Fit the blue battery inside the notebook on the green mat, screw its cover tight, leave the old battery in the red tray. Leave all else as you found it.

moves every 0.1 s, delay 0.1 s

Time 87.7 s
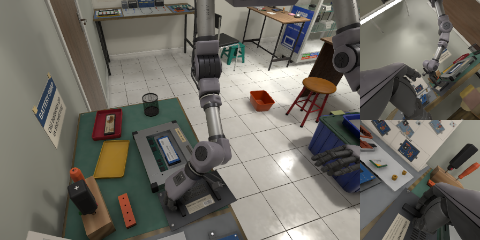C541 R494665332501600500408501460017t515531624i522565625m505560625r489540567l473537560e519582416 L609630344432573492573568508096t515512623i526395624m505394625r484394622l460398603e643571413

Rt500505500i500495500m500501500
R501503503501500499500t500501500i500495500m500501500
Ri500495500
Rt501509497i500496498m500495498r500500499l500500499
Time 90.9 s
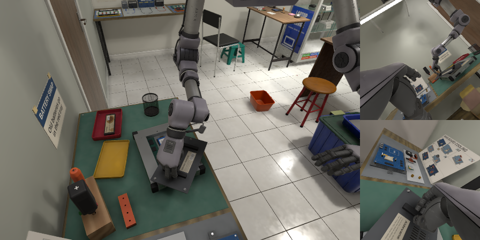C541 R491650355502600504468504405008t515535624i521558625m505558625r488543556l472540551e501588457 L610630345432573492573568509096t515512623i526395624m505394625r484394622l460398603e643571413

R497499518501481500500
R497500518501481500500
R497500518500481499500
R496500518500481499500
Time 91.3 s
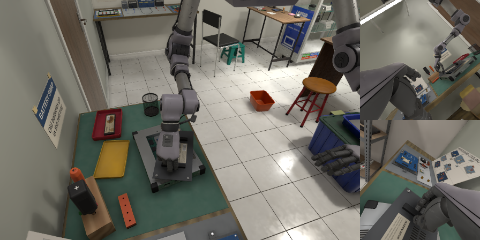C541 R489650364500600505500505400008t515535624i521558625m505558625r488543556l472540551e489584466 L610630345432573492573568509096t515512623i526395624m505394625r484394622l460398603e643571413

R496500518500481500500
R497499517500481500500
R497499516501483500500
R497502512501486500500
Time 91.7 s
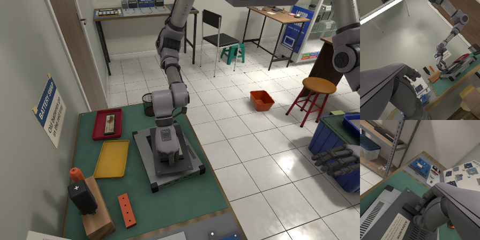C541 R488650371499600504528504404008t515535624i521558625m505558625r488543556l472540551e479579471 L610630345432573492573568509096t515512623i526395624m505394625r484394622l460398603e643571413

R498506508501491500500
R499506504501496499500
hold
R499500500500500500500
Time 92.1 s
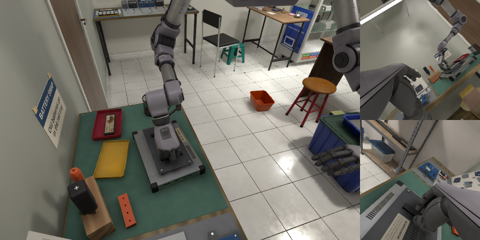C541 R487652374499600505539505408008t515535624i521558625m505558625r488543556l472540551e476578471 L610630345432573492573568509096t515512623i526395624m505394625r484394622l460398603e643571413

hold
hold
hold
R500502500501499500500
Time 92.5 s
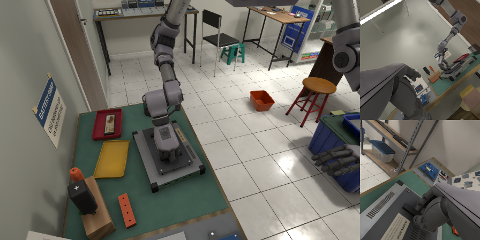C541 R487652374499600504539504408008t515535624i521558625m505558625r488543556l472540551e476578471 L609630345432573492573568509096t515512623i526395624m505394625r484394622l460398603e643571413

R501505500
R501506499501498500500
R500505500
R499503500501499500500
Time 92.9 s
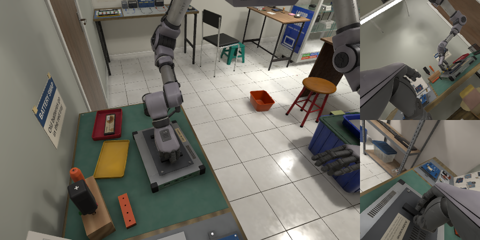C541 R487654374499600505541505409008t515535624i521558625m505558625r488543556l472540551e477579470 L610630345432573492573568509096t515512623i526395624m505394625r484394622l460398603e643571413

R500501500
hold
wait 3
R499500500500501500500
R499501500
